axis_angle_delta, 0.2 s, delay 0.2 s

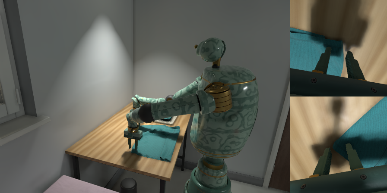R 586 -284 29, -1 0 -100, -100 9 1, 33. L 502 60 34, 1 0 -100, 100 -9 1, 33. Base. Camera 165 1044 704, 25 -92 -30, -96 -26 2

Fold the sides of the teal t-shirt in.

right position: 0.1 0.0 -1.2
left position: -0.1 0.0 -1.4
